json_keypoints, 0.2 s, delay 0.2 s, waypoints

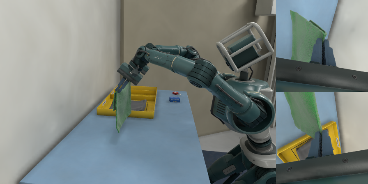R 623 -110 288, 56 1 -83, 83 0 56, 4. L 627 157 290, 57 0 -82, 82 -1 57, 4. Base. Camera 383 1144 555, 15 -95 -26, -99 -16 2
{"right": {"points": [556.8, -110.7, 387.8, 613.5, -109.8, 281.4, 633.3, -109.9, 294.6]}, "left": {"points": [558.5, 156.6, 388.3, 636.3, 156.5, 296.2, 616.9, 156.7, 282.8]}, "base": [0.0, 0.0, 0.000]}

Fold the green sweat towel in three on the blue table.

{"right": {"points": [556.1, -111.3, 388.3, 613.1, -110.4, 282.0, 632.7, -110.5, 295.1]}, "left": {"points": [557.9, 156.1, 389.1, 634.1, 155.9, 295.9, 617.7, 156.1, 284.6]}, "base": [0.1, -0.1, 0.000]}
